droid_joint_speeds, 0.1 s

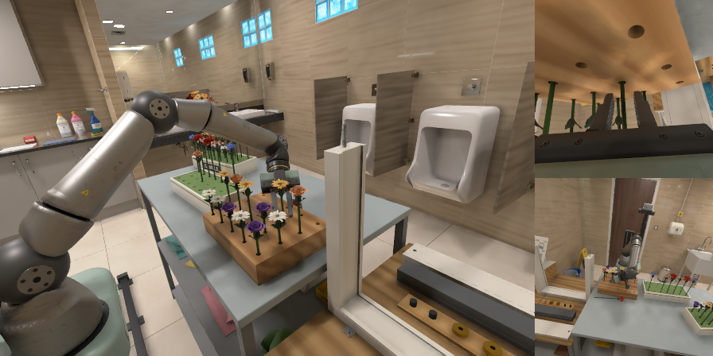R joints -16 47 -17 76 -25 89 133, 568 -77 220, -42 -61 -67, 82 -57 0, 28. Torso joints 440. Base. Camera 195 -581 566, 52 78 -35, 81 -58 -10

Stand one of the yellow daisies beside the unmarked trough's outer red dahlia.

[0.00, -0.01, 0.00, 0.01, 0.00, -0.01, -0.01, 0.75, -0.002, 0.000, 0.000, 0.00]
